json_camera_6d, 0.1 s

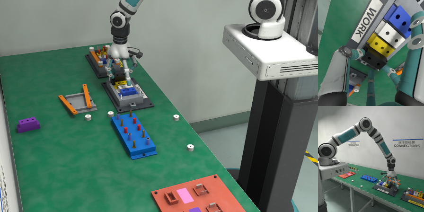R -168 -142 1729, -6 83 56, -100 -1 -10, 54, tips 0 -36 147, 112 -36 129, 21 31 147, -18 24 145, -111 -36 130. Base. Camera 884, 3 -85 -53
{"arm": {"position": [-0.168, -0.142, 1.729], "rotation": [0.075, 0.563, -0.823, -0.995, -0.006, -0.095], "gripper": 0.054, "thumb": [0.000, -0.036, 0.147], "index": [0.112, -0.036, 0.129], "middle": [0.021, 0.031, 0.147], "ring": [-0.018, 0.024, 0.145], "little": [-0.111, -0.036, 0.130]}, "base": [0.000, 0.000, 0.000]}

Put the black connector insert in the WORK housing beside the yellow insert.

{"arm": {"position": [-0.169, -0.134, 1.736], "rotation": [0.076, 0.563, -0.823, -0.995, -0.006, -0.096], "gripper": 0.039, "thumb": [0.000, -0.030, 0.145], "index": [0.111, -0.036, 0.130], "middle": [0.018, 0.022, 0.144], "ring": [-0.018, 0.025, 0.145], "little": [-0.111, -0.037, 0.130]}, "base": [0.000, 0.000, 0.000]}
